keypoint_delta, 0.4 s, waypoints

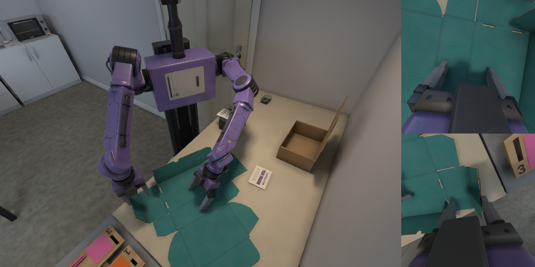R -273 638 360, 4 100 2, -88 5 -47, 61. L -53 705 392, -45 86 -24, -47 0 88, 94. Base. Camera 725, -4 68 74, 100 6 0

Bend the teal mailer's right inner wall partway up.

R457529474500497501508500505 L497515499499500504503500496 B500500500
